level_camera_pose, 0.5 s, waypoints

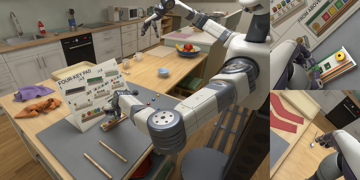R 93 232 1065, 0 100 0, -83 0 56, 96, tips 15 -12 123, 21 106 124, 4 106 125, -13 107 122, -28 104 102. L -129 593 661, 0 100 0, 68 0 -73, 3, tips 18 -34 106, 19 -58 108, 6 -45 66, -10 -41 59, -22 -41 53. Base. Camera 633, -1 53 85, 100 3 0
R523558516500600500417500556096t500500500i500500500m500500500r500500500l500500500 L468648415500600500568500427003t500500500i500500500m500500500r500500500l500500500 B500500500

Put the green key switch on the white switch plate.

L468652415500600500568500427000t500498499i501504498l500501501
